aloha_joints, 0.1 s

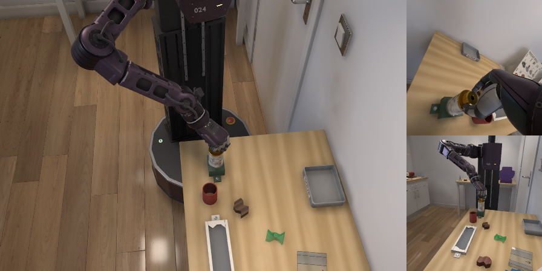R joints 96 45 -129 112 47 -26 51, 473 -103 124, 0 0 -100, 72 69 0, 18, tips 14 18 104, 13 59 105, 6 37 53, -8 34 48, -18 35 43. Torso joints 733. Base. Camera 1114 -356 1146, -55 18 -81, 33 94 -1
[1.684, 0.787, -2.258, 1.948, 0.816, -0.449, 0.884, 0.22, 0.014, 0.018, 0.104, 0.013, 0.059, 0.105, 0.006, 0.037, 0.053, -0.008, 0.034, 0.048, -0.018, 0.035, 0.043, 0.733, 0.000, 0.000, 0.000]

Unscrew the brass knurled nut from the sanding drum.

[1.492, 0.808, -2.014, 2.058, 0.578, -0.905, 1.363, 0.21, 0.014, 0.019, 0.104, 0.013, 0.059, 0.105, 0.006, 0.037, 0.053, -0.008, 0.034, 0.048, -0.018, 0.035, 0.043, 0.734, 0.000, 0.000, 0.000]
